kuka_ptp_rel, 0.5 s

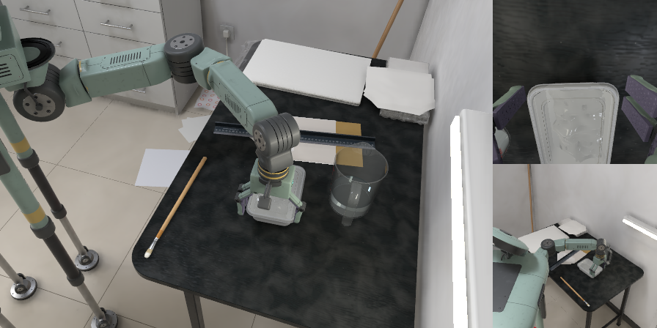R joints 12 99 87 77 82 94 43, 604 -466 55, 0 0 -100, -74 68 0, 114. Torso joints 534. Camera 296 -942 828, 31 60 -73, 89 -46 1

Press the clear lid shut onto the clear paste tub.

PTP_REL {A1 -6.45, A2 0.44, A3 -2.20, A4 1.14, A5 0.00, A6 1.97, A7 4.60}
GRIP(48.3)
